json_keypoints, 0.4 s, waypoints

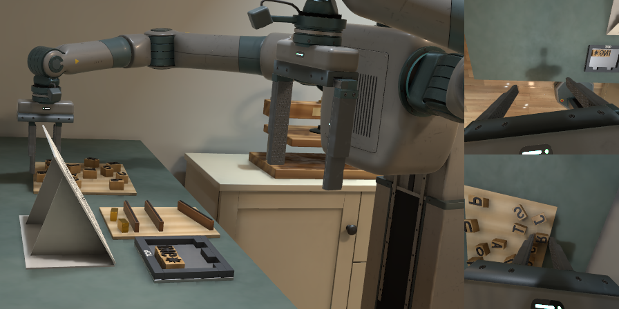R 649 -503 40, -1 0 -100, 99 -15 0, 41. L 528 422 261, 0 0 -100, 0 -100 0, 128. Base. Camera 1073 1214 467, -47 -86 -20, -88 46 9
{"right": {"points": [649.7, -502.1, 160.3, 618.8, -498.0, 40.5, 679.2, -507.3, 40.2]}, "left": {"points": [528.1, 422.0, 381.4, 528.2, 347.7, 261.6, 528.1, 495.7, 261.2]}, "base": [0.0, 0.0, 0.000]}

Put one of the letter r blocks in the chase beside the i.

{"right": {"points": [649.3, -502.0, 156.3, 624.5, -498.9, 36.4, 673.1, -506.4, 36.2]}, "left": {"points": [527.8, 422.4, 381.3, 527.9, 347.9, 261.6, 527.8, 495.9, 261.1]}, "base": [0.0, -0.1, -0.001]}
